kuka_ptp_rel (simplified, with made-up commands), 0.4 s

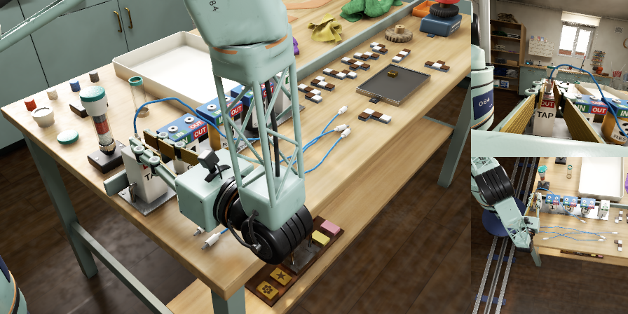R joints 51 58 115 39 96 4, 450 -188 153, -1 100 1, 100 1 0, 23. Torso joints 102. Camera 98 -810 641, 55 57 -61, 69 -72 -5

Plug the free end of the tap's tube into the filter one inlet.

PTP_REL {A1 -3.80, A2 -4.17, A3 -9.41, A4 -4.90, A5 -0.90, A6 -0.51}
